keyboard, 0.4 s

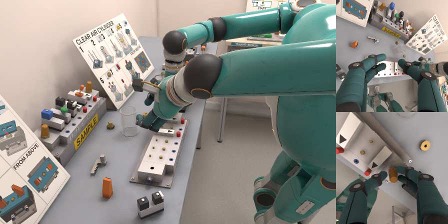R 15 521 865, -2 100 1, -57 -2 82, 20, tips 0 -19 145, 12 17 146, -12 20 146. L -49 351 573, -47 65 60, 19 -59 78, 26, tips 0 22 145, 12 -21 146, -12 -20 146. Base. Camera 1438, 0 53 85, 100 0 0

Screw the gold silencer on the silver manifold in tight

R> d2 w1 i1 q45 z2 index 0 -1 -1 middle 0 -2 0
